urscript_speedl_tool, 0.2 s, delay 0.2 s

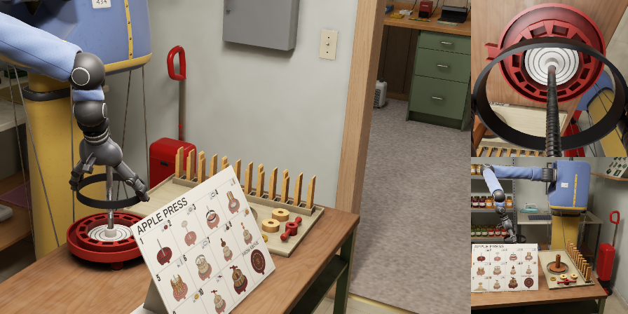R -295 759 1615, 10 93 35, -95 -2 32, 152, tips 0 -98 173, 15 98 173, -15 99 173. Camera 948, 2 37 93, 100 -5 0

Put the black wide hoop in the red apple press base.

speedl(in_tool([0.064, -0.002, 0.159, 0.00, 0.00, 0.01]), a=5)
rq_move(0)
set_thumb([0.000, 0.000, 0.000])
set_index([0.000, 0.000, 0.000])
set_middle([0.000, 0.000, 0.000])
